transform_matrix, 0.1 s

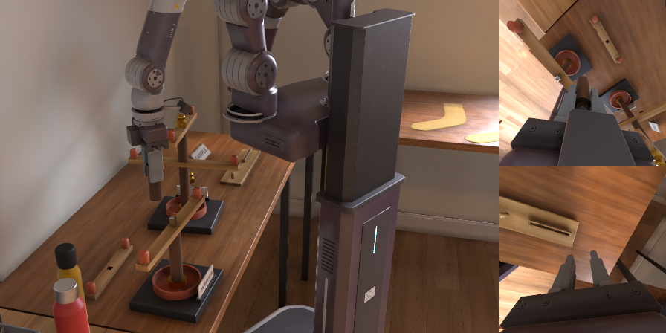R 448 -231 103, 0 0 -100, 85 -52 0, 30. L 76 471 286, 1 -1 -100, 96 -29 1, 27. Base. Camera -903 1137 856, 64 -63 -43, -70 -71 -1
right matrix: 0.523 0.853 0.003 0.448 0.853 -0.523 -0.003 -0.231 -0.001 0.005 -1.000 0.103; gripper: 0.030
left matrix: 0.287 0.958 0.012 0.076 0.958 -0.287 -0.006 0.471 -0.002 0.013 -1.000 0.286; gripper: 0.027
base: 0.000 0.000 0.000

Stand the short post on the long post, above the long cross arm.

right matrix: 0.523 0.853 0.004 0.448 0.853 -0.522 -0.004 -0.231 -0.002 0.006 -1.000 0.103
left matrix: 0.286 0.958 -0.003 0.030 0.958 -0.286 -0.001 0.491 -0.002 -0.003 -1.000 0.282; gripper: 0.000
